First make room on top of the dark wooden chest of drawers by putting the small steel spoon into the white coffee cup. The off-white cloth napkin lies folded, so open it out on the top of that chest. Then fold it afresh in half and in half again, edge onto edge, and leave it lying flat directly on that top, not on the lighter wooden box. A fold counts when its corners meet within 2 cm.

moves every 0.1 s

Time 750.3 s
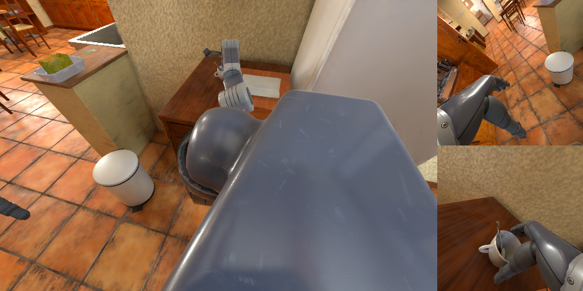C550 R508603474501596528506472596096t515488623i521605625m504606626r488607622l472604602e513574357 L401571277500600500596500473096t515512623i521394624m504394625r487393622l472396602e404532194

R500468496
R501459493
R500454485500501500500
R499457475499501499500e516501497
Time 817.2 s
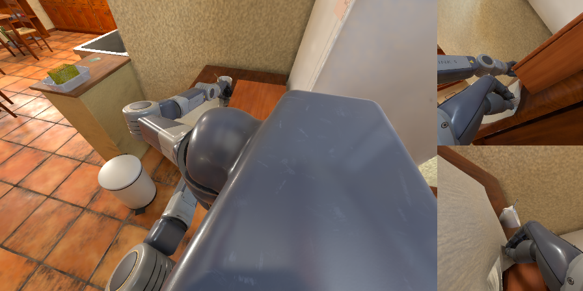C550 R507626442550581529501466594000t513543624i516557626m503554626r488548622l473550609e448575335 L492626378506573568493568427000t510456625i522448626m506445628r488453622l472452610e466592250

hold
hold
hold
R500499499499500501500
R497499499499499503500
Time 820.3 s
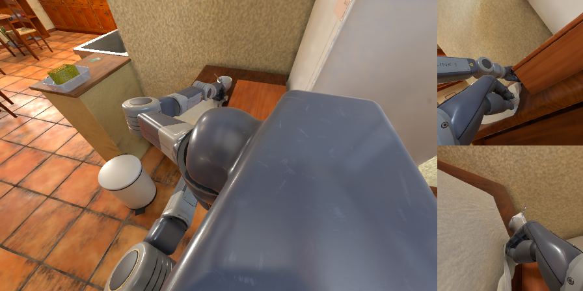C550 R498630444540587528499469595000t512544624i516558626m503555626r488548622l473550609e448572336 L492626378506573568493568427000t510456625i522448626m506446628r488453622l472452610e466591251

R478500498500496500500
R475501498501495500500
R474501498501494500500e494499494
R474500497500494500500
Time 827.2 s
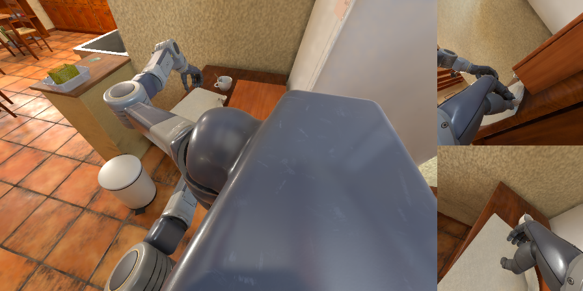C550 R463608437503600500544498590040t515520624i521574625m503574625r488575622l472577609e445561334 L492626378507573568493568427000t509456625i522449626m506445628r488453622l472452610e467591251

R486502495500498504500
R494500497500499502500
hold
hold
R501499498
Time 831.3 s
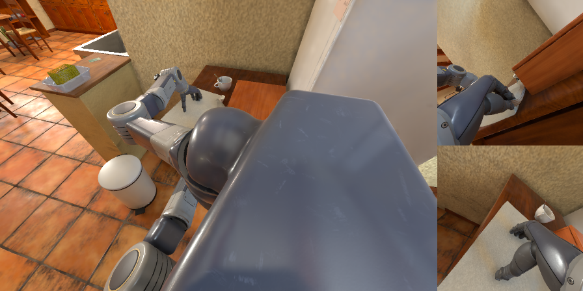C550 R459630433500600501539499592092t515493624i521600626m504601625r488601622l472600605e442572330 L492626378507573568493568427000t509456625i522449626m506445628r488453622l472452610e467591251

R483500493500494500500
R483500493500494501500m500498500
R483500492500493501500
R483500491500494500500
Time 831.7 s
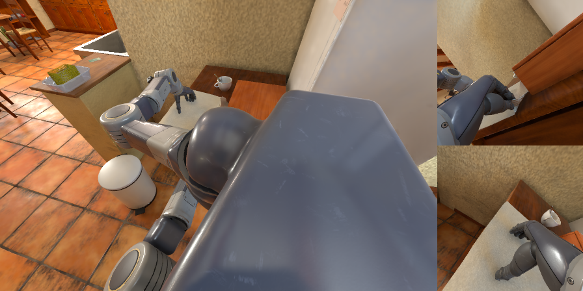C550 R452630431500600501530499596092t515494624i521600626m504601625r488601622l472600605e440572326 L492626378507573568493568427000t509456625i522449626m506445628r488453622l472452610e467591251

R484500491500494500500e495496494
R487500492499494500500
R489499493500495500500
R492500494500497501500m501499501
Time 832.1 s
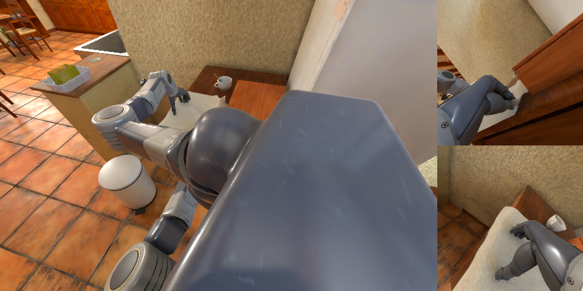C550 R445630428500600501522499598092t515493624i521600626m503600625r488601622l472600605e437570323 L492626378506573568493568427000t509456625i522449626m506445628r488453622l472452610e467591251

R496500496
hold
R500500498
hold
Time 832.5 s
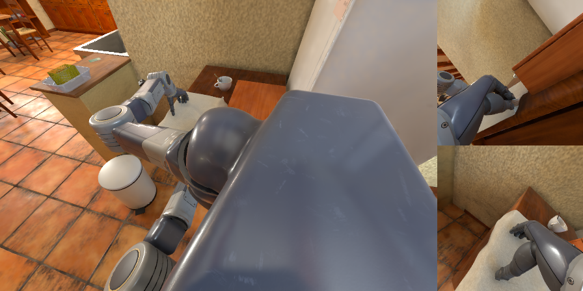C550 R444630427500600501521499598092t515493624i521600626m504601625r488601622l472600605e437570323 L492626378506573568493568427000t509456625i522449626m506445628r488453622l472452610e467591251

R500500499
Rm501498500
hold
hold
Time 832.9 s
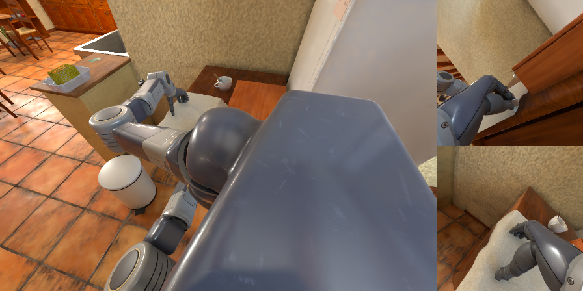C550 R444630427500600501521499598092t515493624i521600626m504600625r488601622l472600605e437570323 L492626378507573568493568427000t509456625i522449626m506445628r488453622l472452610e467591251

hold
hold
hold
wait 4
L501499496
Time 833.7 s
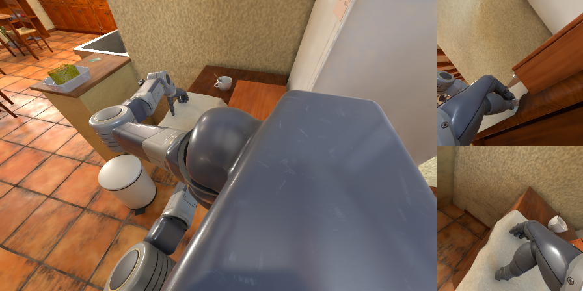C550 R444630427499600501521499598092t515493624i521600626m504600625r488601622l472600605e437570323 L492626378507573568493568427000t509456625i522449626m506445628r488453622l472452610e467591251

L501500494
L502501491
Rm500499500 L501500489e495516491
L501499489e494514491
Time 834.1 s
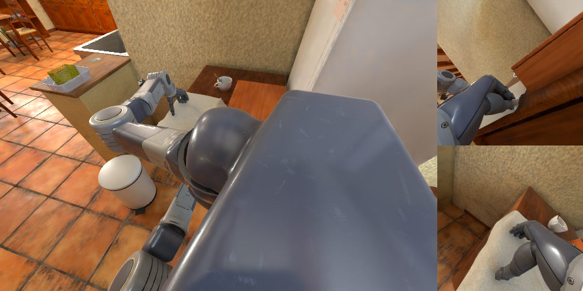C550 R444630427499600501521499598092t515493624i521600626m504600625r488601622l472600605e437570323 L492627375507573568494568427000t509456625i522449626m506445628r488453622l472452610e465596248

L501499490
Rm500500501 L501500493
L502500495
hold
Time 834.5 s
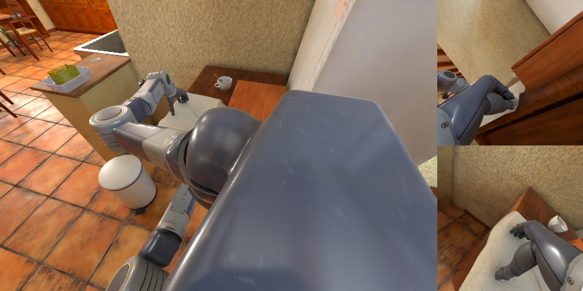C550 R444630427499600501521499598092t515493624i521600626m504600626r488601622l472600605e437570323 L493628374506573568493568427000t509456625i522449626m506445628r488453622l472452610e462599246

hold
L500499498
hold
Rm500501500
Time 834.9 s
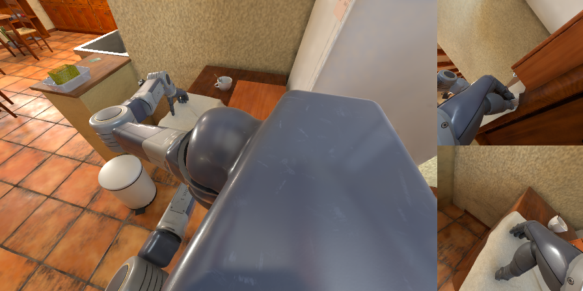C550 R444630427499600501521499598091t515493624i521600626m504600626r488601622l472600605e437570323 L493628373506573568493568427000t509456625i522449626m506445628r488453622l472452610e462599246

hold
R501499499499499500500t500506500i500496500m500496500r500496500l500498501 Lt510462481i498518491m499517491l500499500
R503493499499498499500t500513500i500489500m500489500r500489500l500492504 Lt508480492i499505497m498505496r499491501l497491502
R505483500500497498500t500513500i500489500m500489500r500489500 Lt506511500i500480502m498481500r499474502l497477502
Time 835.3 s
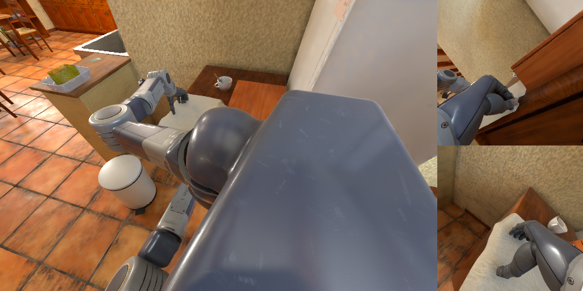C550 R445629427501600500519500598075t516503624i521592626m504593626r488594622l472595607e437569323 L493628373507573568493568427000t508456624i521446626m504443628r487448623l471446611e462599246

R511470502500495496500t499512500i500490500m500489500r500489500l501492503 L501498498t507528501i501471500m500476498r498464501l499469501
R517465504500493495500t499513500i500490500m500488500r500489500l501490502e503480508 Lt507535500i500475499m500474497r501476499l502472498
R524473507501489494500t500513500i500490500m500488500r500489500l500486501 Lt501527499i500483498m501486497
R528485509501486494500t500510500i500489500m500488500r500488500l500488500 Lm500494499r501495498l502493498
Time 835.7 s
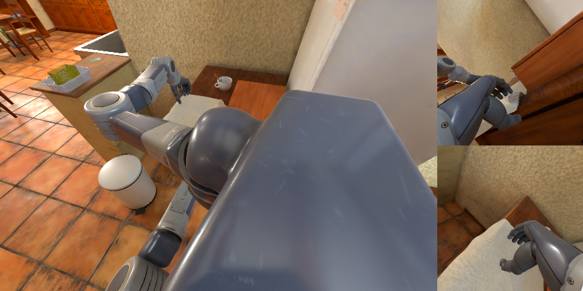C550 R453617430509600502505498600046t515518624i521580626m504578626r488580622l473580610e438562325 L493628373507573568493568427057t516489624i521417625m504416625r487419622l471415610e462599246

R534492511502485494500t500502500i500495500m500494500r500495500l500492500 Li500497500
R537496512502484494500t500502500i500494500m500496500r500495500l500496500 L500498498t500501500
R538496512502484494500t500504499i500495499m500498499e518488521 L499496496
R538496511502485494500t501517496i500489498m500494498e520488522 L499493494
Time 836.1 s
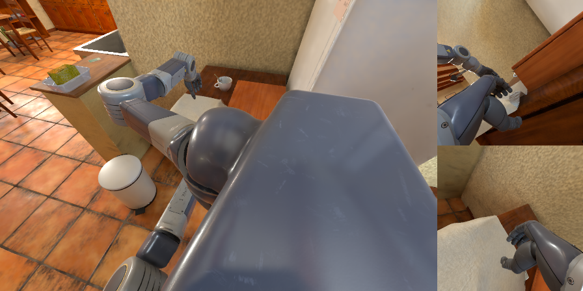C550 R469616436516598507481496598035t515522624i521571625m504572625r488574622l472575609e443558332 L492627373507573568493568427060t515491624i521416625m504416625r487415621l472414609e461599246

R538496511502485493500t500504499i500497499m500498499e522492522 L498490491
R539496511502484493500t500496501i500503501m500501501 L496488488
R538496512502484494500i500505501m500503501 L495486488
R538496512501484494500 L495485489
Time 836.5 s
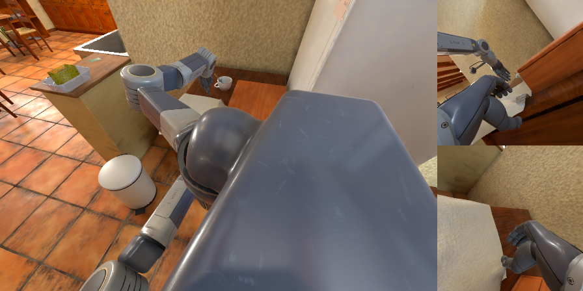C550 R485614442523596514459497591035t515522624i521572625m504572625r488573622l472575609e453554342 L490622369506573568493568427060t515491624i521416625m504416625r487415621l472414609e452598244

R538497511501485494500e531497522 L495488491
R537496511502485494500 L496491492
R533496509502487495500 L498493494
R526497507501490496500 L499495496
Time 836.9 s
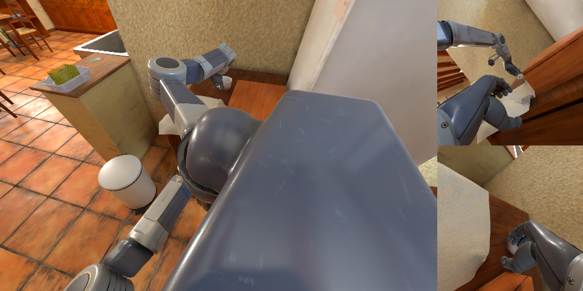C550 R500613447528594521441499580036t515522624i521572625m504572625r488573622l472575609e466553350 L489618366507573568493568427060t515491624i521416625m504416625r487415621l472414609e446596243

R518498504501493497500
R511499502501495498500
hold
hold
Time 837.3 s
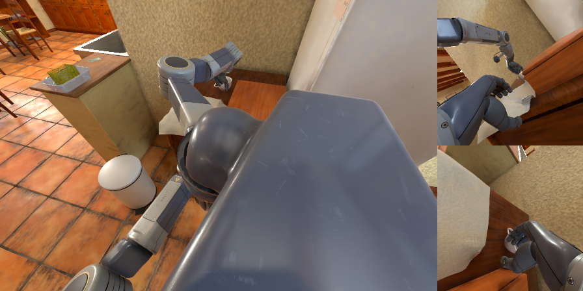C550 R504612449529593524436500577036t515522624i521572625m504572625r488573622l472575609e471554353 L488618366507573568493568427060t515491624i521416625m504416625r487415621l472414609e446596243

hold
hold
R497499498500501501500 L499500500499500500500
R492500498499502501500 L496501503498500500500
R484502497499504502500 L493503507496500501500
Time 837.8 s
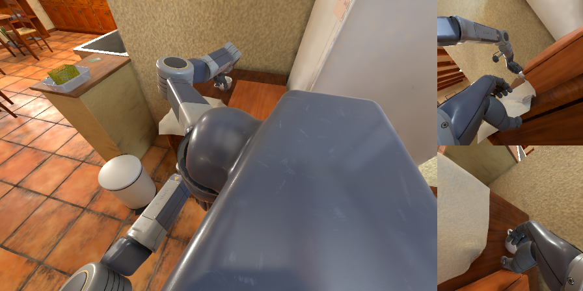C550 R502613449528593522437500578036t515522624i521572625m504572625r488573622l472575609e470554352 L487618367507574567493567426060t515491624i521416625m504416625r487415621l472414609e445594244

R477503497499505504500e490501496 L491506509495500501500
R474504497498506504500e489500494 L489506510495500501500
R472504497498506504500 L491508510495500501500
R472504496498506504500 L494511509497500500500
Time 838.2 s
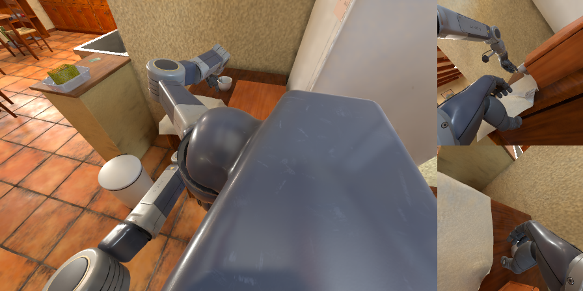C550 R491615448524595518444499583036t515522624i521572625m504572625r488573622l472575609e464554349 L483622372505579561492561421060t515491624i521416625m504416625r487415621l472413609e447586248

R473503496498506505500 L499514507
R473503496498506505500 L502517504
R473504497498506504500 L505517502
R473504497498506504500 L508516500
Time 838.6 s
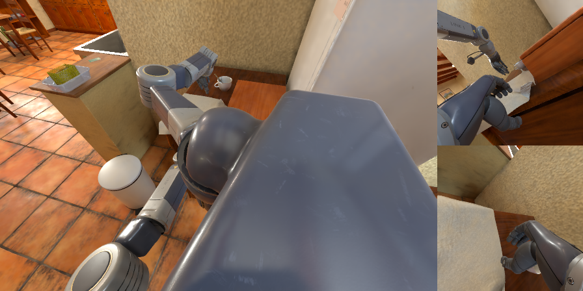C550 R479617447519597512452498588036t515522624i521572625m504572625r488573622l472575609e459557346 L483629375506580560493560420060t515491624i521416625m504416625r487415621l472413609e455589250

R473506496498506504500e492505496 L511515497
R479511497499505503500 L513510495
R487516498500503502500 L514505493
R494518498 L515501493
